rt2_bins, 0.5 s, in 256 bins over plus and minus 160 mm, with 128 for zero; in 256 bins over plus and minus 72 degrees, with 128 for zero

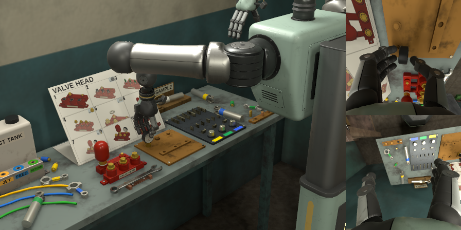R 476 -241 396, 0 0 -100, 0 100 0, 126, tips 0 -75 145, 23 74 147, 0 74 147, -23 74 147. L 560 219 68, 6 0 -100, -100 4 -6, 29, tips 0 24 145, 23 -22 146, 0 -22 146, -23 -23 147. Base. Camera -693 1105 873, 70 -57 -43, -64 -77 -3

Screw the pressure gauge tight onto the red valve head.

0 128 128 128 128 128 128 0 128 128 128 128 128 128 128 128 128 128 128 128 128 128 116 128 128 128 213 128 125 128 128 131 128 128 131 128 128 132 128 128 128 128
